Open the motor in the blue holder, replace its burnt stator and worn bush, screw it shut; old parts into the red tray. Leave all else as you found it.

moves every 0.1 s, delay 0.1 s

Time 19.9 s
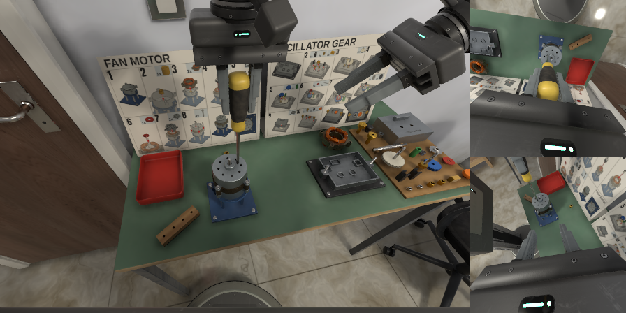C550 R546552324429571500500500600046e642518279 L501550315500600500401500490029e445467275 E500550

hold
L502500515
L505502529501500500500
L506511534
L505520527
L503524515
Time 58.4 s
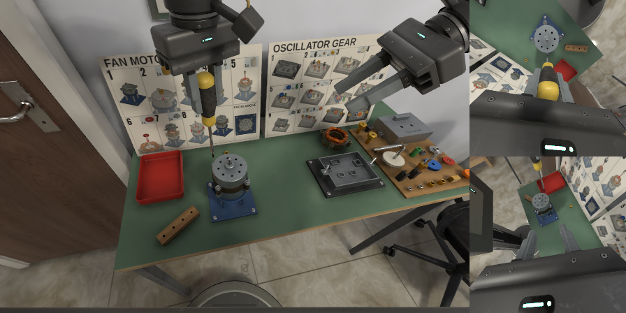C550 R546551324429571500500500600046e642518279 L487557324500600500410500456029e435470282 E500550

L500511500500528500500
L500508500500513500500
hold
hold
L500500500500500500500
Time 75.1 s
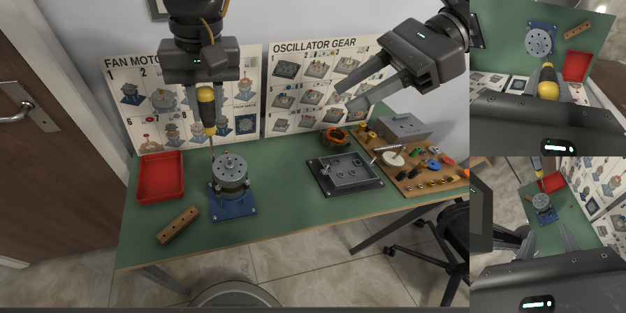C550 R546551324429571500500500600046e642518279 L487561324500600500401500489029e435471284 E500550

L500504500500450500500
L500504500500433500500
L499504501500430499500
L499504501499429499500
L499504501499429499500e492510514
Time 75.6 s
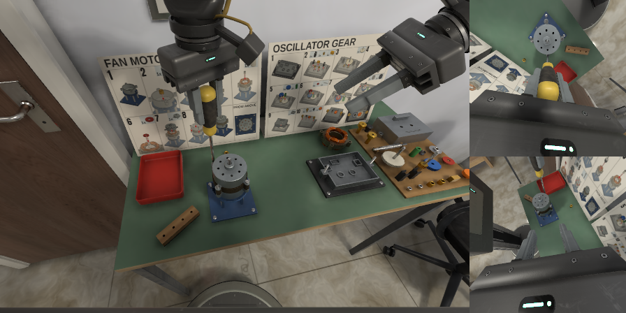C550 R546551324429571500500500600046e642518279 L487561324499600500441500419029e432475290 E500550

L500504501500430500500
L500504501500429500500
L500504501500430500500
L499504501500430499500
L499504501500429499500e492510512
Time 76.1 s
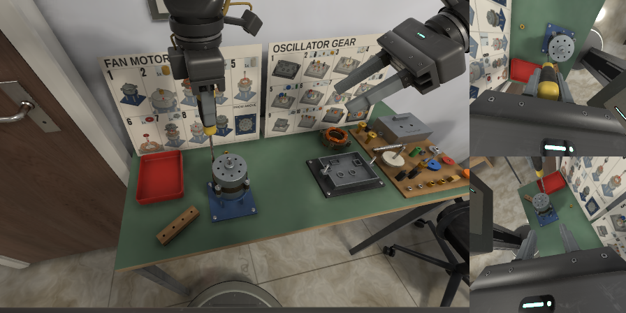C550 R546551324429571500500500600046e642518279 L487561324499600500547500412029e430479295 E500550

L499504501500429499500
L500504501500430500500
L500504501500430500500
L500504501500430500500e496510511
L499504501501430500500e496505505
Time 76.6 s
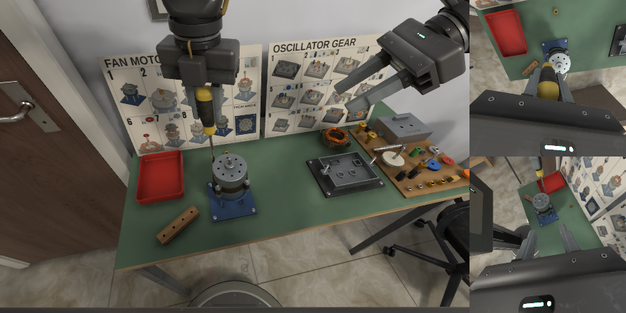C550 R546551324429571500500500600046e642518279 L487561324500600500600500504029e428483300 E500550

L499504500501429500500e498502502
L499504500501429500500e498502501
L500504501500429500500e500500500
L500503501500430500500e500502502
L500501501500430500500e501499499
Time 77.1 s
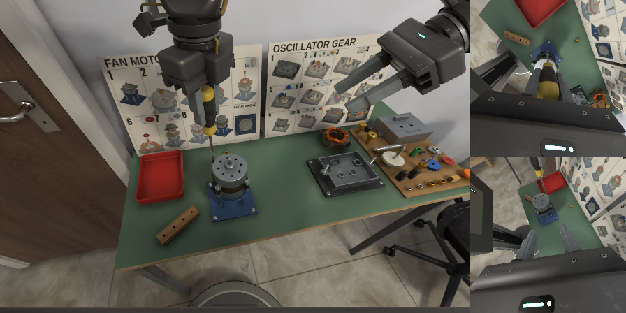C550 R546551324429571500500500600046e642518279 L487561324500600500539500592029e428483299 E500550

L500498500500438500500e500498498
L499497500500479500500
L500496500501527500500
L500497500501559500500
L500498500500568500500
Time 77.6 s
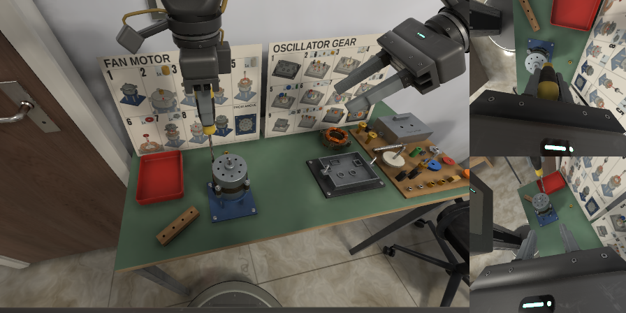C550 R546551324429571500500500600046e642518279 L487561324500600500506500600029e428481297 E500550

L499499500500569500500
L500500501500569500500
L500500500500569500500e503491489
L500500500500570500500
L500499499500569500500
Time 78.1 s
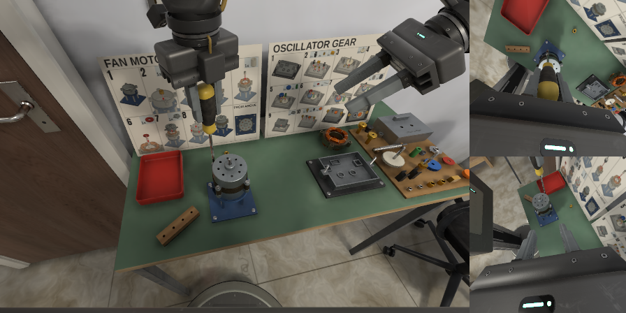C550 R546552324429571500500500600046e642518279 L487560324500600500592500538029e430478293 E500550

L500499500500569500500e505491488
L500500500500569500500
L500500500500569499500
L500500500500569499500e506492487
L500499500500569500500
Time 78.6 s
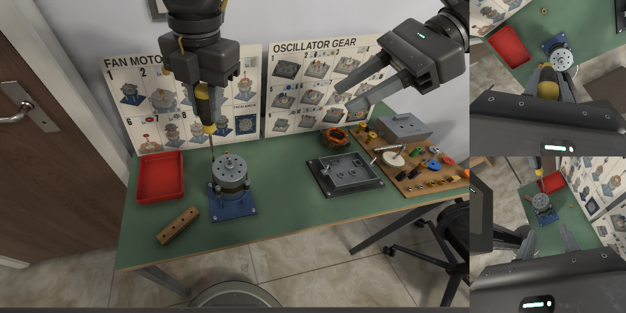C550 R546552324429571500500500600046e642519279 L487560324500600500574500433029e432474288 E500550

L500499500500569500500e505495493
L501499499500569500500
L500500500500569500500e499501502
L499500500500569500500
L500500500500569500500e500500500
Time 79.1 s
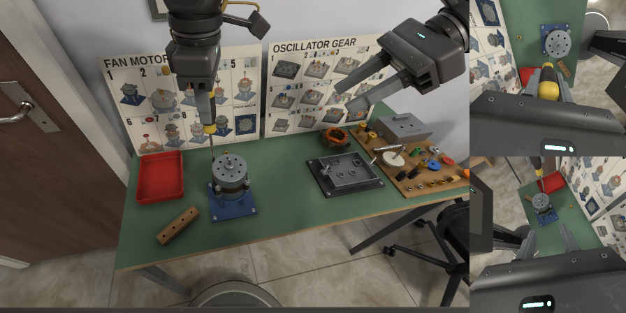C550 R546552324429571500500500600046e642519279 L487560324500600500472500404029e434472286 E500550

L500500499500569500500e500500501
L500504499500569500500
L500507499500565500500
L499506500500544500500
L500505500500521500500
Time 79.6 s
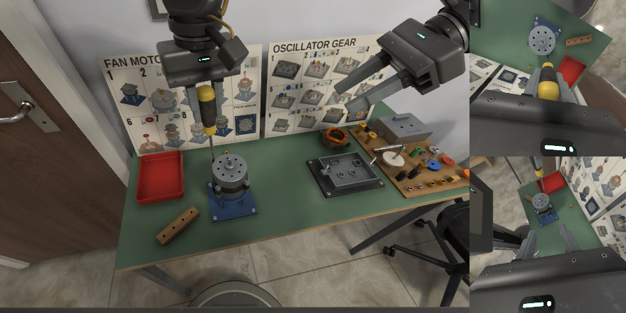C550 R546552324429571500500500600046e642519279 L487561324500600500402500480029e435472285 E500550

hold
hold
hold
L500504500500475500500
L500504500500450500500
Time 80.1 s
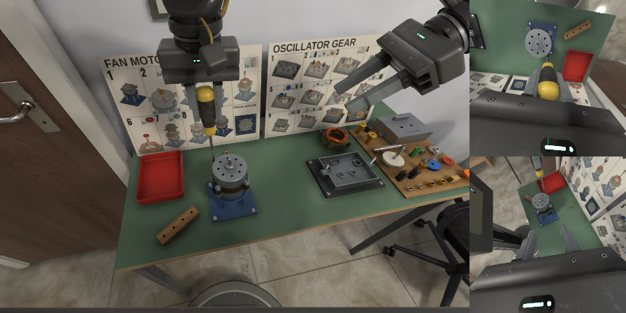C550 R546552324429571500500500600046e642519279 L487561324500600500401500489029e435472285 E500550

L500504501500432500500
L500504502499430500500
L499504501499429499500e493510514
L499504501500429499500
L499504500500429499500
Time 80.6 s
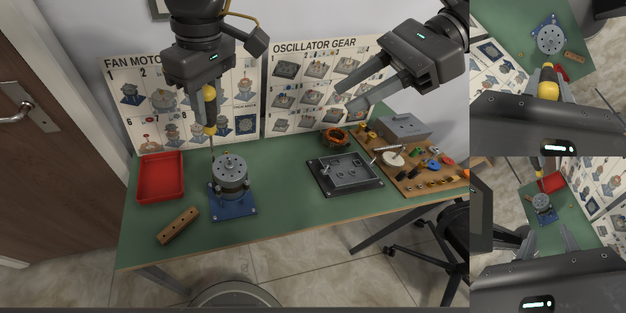C550 R546552324429571500500500600046e642519279 L487561324500600500460500408029e432475290 E500550

L500504501500430500500
L500504501500430500500
L500504501500430499500e494510513
L499504501500429499500e493510512
L499504501500430499500e493511512
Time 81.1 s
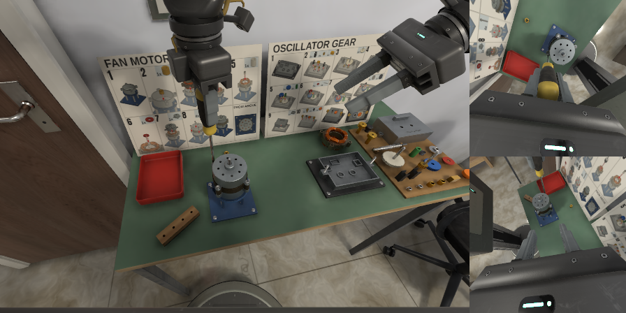C550 R546552324429571500500500600046e642519279 L487561324500600500566500425029e429480296 E500550

L499504501500430499500e495512512
L500504501500429500500e495511512
L500504501500429500500e496511512
L500504501500429500500e498505505
L499504500500430499500e497503503
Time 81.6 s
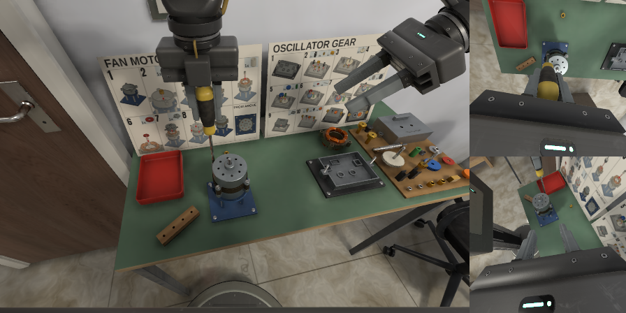C550 R546551324429571500500500600046e642519279 L487561324500600500596500527029e428483300 E500550

L499504500501430500500e498502502
L500504500501430500500e499501502
L500503501500429500500e500503503
L500501501500429500500e501499499
L500499501500438500500e501498498
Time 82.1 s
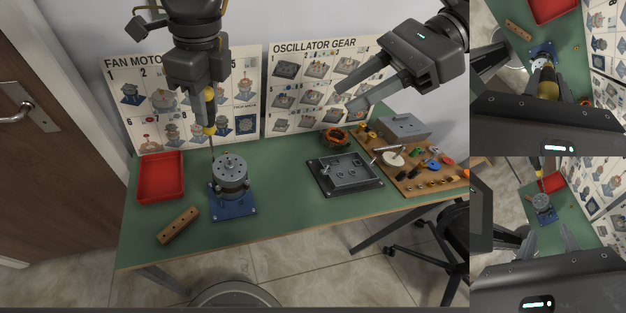C550 R546552324429571500500500600046e642519279 L487561324500600500517500598029e428483300 E500550

L500497500500480500500
L500496500500526500500
L500496500501559500500
L500498500501568500500
L499499500501569500500
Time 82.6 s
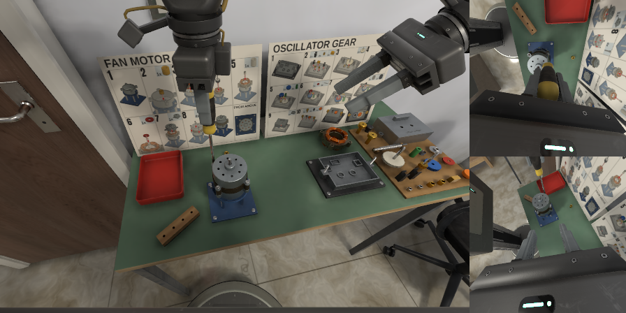C550 R546552324429571500500500600046e642518279 L487560324500600500528500596029e429480296 E500550

L499500500500569500500
L499500500500569500500e503492489
L500500500500569500500
L500499500500569500500
L501499500500570500500e506491489
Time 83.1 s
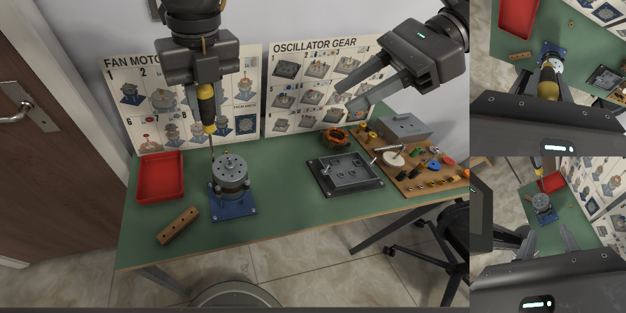C550 R546551324429571500500500600046e642518279 L487560324500600500599500517029e430477292 E500550

L500500500500570500500
L500500500500569500500
L500500500500569500500e507492488
L500499500500569500500
L500499500500569500500e505495492
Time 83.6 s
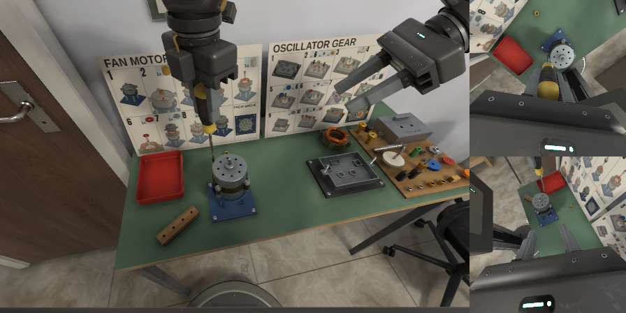C550 R546551324429571500500500600046e642518279 L487560324500600500558500418029e433473286 E500550

L500499500500569500500
L500500500500569500500e500500501
L500500500500570500500
L500500499499569500500e500500500
L500500499500569500500e500501501
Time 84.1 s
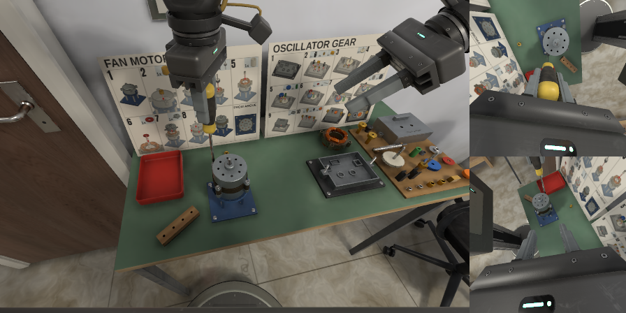C550 R546552324429571500500500600046e642519279 L487560324500600500451500413029e434472285 E500550

L500503499500569500500
L500507500500565500500
L500506500500544500500
L500505500500521500500
hold
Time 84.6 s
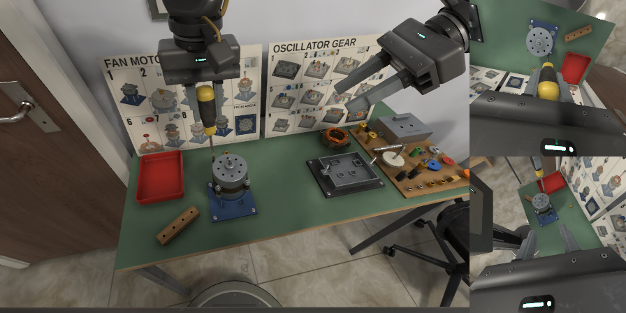C550 R546551324429571500500500600046e642519279 L487561324500600500401500487029e435472284 E500550

hold
hold
L500504500500474500500
L500504500500449500500
L500504501499432500500
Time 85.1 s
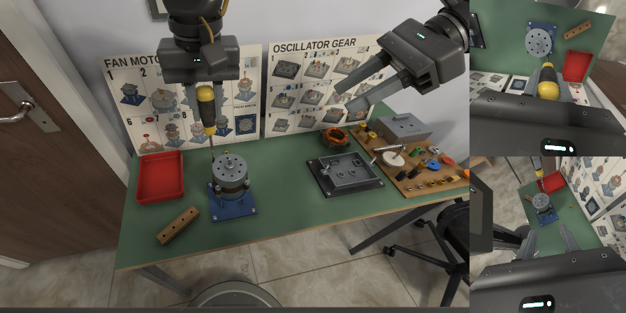C550 R546552324429571500500500600046e642519279 L487561324500600501404500473029e434472286 E500550

L500504501499430500500
L500504501499430499500
L499504501500429499500e492509513
L499504501500429499500
L500504501500429499500
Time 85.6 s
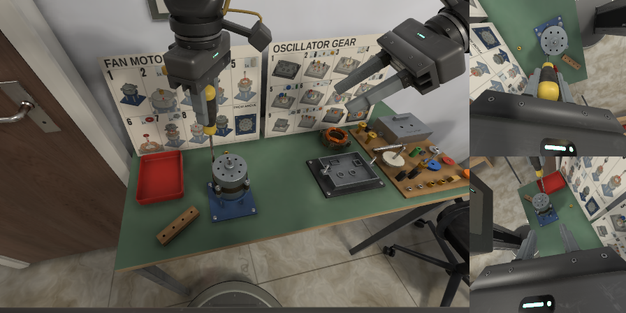C550 R546552324429571500500500600046e642519279 L487561324500600500482500402029e431476291 E500550

L500504501500430500500
L500504501500429499500
L499504501500430499500e493511512
L499504501500430499500e494510511
L499504501500430499500
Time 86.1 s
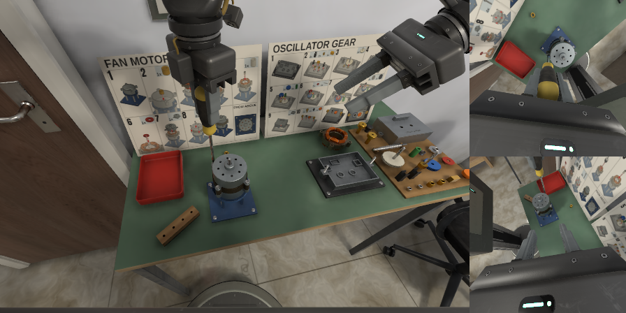C550 R546552324429571500500500600046e642519279 L487561324500600500581500441029e429480296 E500550

L500504501500430500500
L500504501500429500500
L500504501500429500500e499504504
L499504500501429500500e498502501
L499504500501430500500e498501501
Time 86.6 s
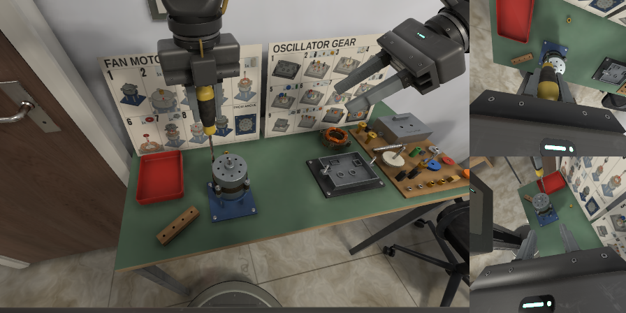C550 R546552324429571500500500600046e642519279 L487561324500600499588500548029e428483299 E500550

L500504500501430500500e499501501
L500503501500429500500e500502502
L500501501500429500500e502498498
L500499501500437500500
L500497500500480500500e501495495
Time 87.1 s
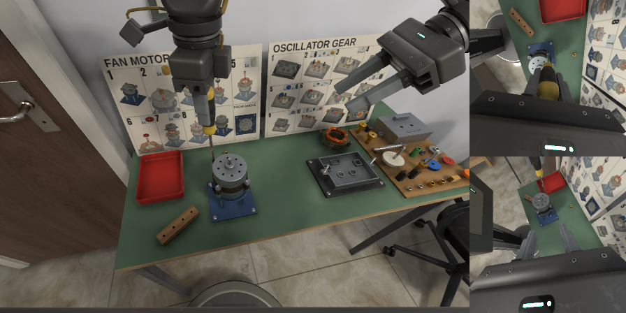C550 R546551324429571500500500600046e642518279 L487561324500600500495500600029e428483299 E500550

L500496500500527500500
L499496500501559500500
L500498500501568500500
L500499500500569500500
L500500500500569500500
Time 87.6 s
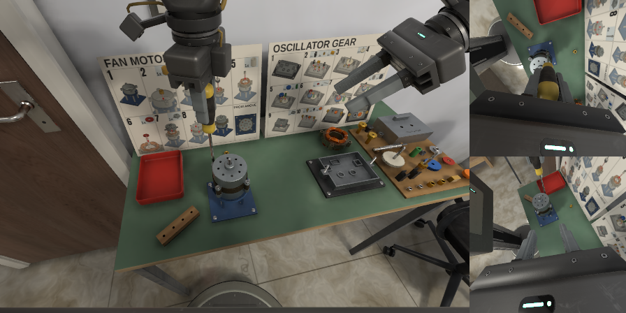C550 R546551324429571500500500600046e642518279 L487560324500600501548500587029e429480296 E500550

L500500500500569500500
L499500500500569500500e503491489
L500499500500569500500
L500499500500569500500
L500500500500570500500e506491488
